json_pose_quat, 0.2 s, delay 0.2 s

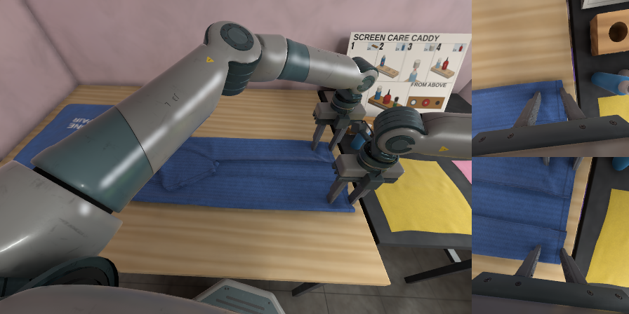R 470 -199 17, 0 0 -100, 22 -98 0, 50. L 664 -149 17, 1 0 -100, 21 -98 0, 50. Base. Head 15 50. Camera 129 18 528, 62 17 -77, 26 -97 0
{"right": {"position": [0.470, -0.199, 0.017], "rotation": [0.000, 0.994, 0.108, 0.000], "gripper": 0.050}, "left": {"position": [0.664, -0.149, 0.017], "rotation": [0.001, 0.994, 0.108, 0.003], "gripper": 0.050}, "base": [0.000, 0.000, 0.000], "head": [0.261, 0.872]}

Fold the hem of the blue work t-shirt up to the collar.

{"right": {"position": [0.469, -0.199, 0.014], "gripper": 0.030}, "left": {"position": [0.664, -0.149, 0.014], "gripper": 0.030}}
